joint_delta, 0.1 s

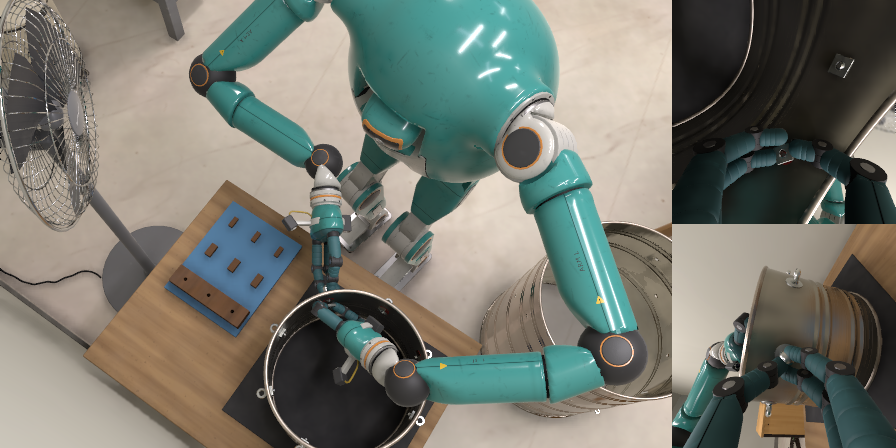R joints 64 33 -76 124 152 51 59, 411 143 140, 63 77 -13, 14 -27 -95, 0, tips 0 -3 144, 12 8 148, -12 3 145. L joints 68 83 -62 107 -37 48 -58, 443 163 130, -4 -83 -56, 40 -52 75, 6, tips 0 13 129, 12 -5 130, -12 -14 130. Torso joints 421. Base. Camera 644 344 1253, -27 -24 -93, -74 68 4

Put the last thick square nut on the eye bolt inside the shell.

R497505500505498499500500t500510495i500486493m500494498 L502499499504496496505497t500498499i500499500m500505498 B500500500
